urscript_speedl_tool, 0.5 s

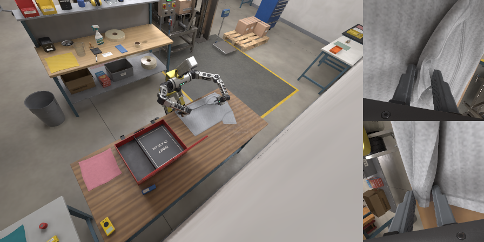R 165 1481 1215, -39 77 51, 47 64 -61, 26. L 630 1478 1418, -31 87 39, -54 -50 68, 25. Base. Camera 1512, 11 80 59, 99 -13 0

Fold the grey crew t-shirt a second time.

speedl(in_tool([-0.001, 0.023, -0.056, -0.04, -0.01, -0.01]), a=5) # right
rq_move(181) # right
speedl(in_tool([0.001, -0.027, -0.044, 0.00, -0.01, 0.01]), a=5) # left
rq_move(179) # left
set_base([0.000, 0.000, 0.000])
